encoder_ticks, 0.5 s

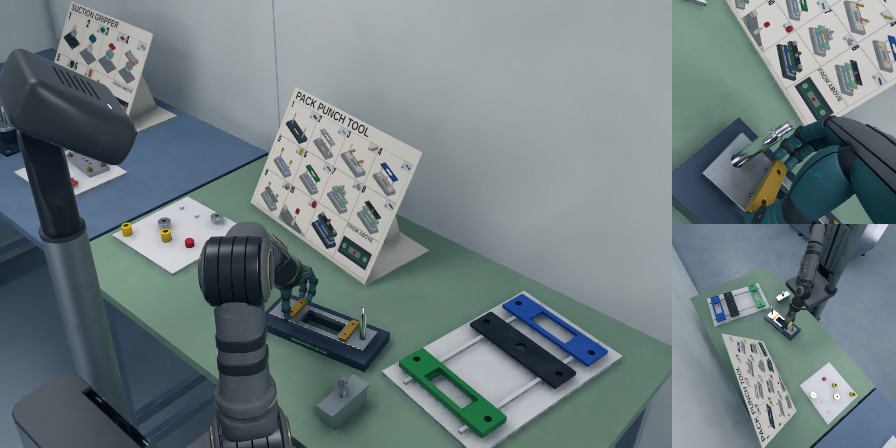R joints -56 7 -13 123 -46 24 69, 399 260 55, 2 0 -100, 98 22 2, 51, tips 13 1 105, 20 64 105, 4 64 105. Torso joints 496. Base. Camera -377 -582 1013, 60 57 -56, 69 -73 -1
1414,2123,1900,3448,1525,2316,2832,51,13,1,105,20,64,105,4,64,105,496,0,0,2048

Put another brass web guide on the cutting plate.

1425,2152,1910,3412,1567,2325,2783,36,14,20,105,19,55,104,5,54,102,496,0,0,2048
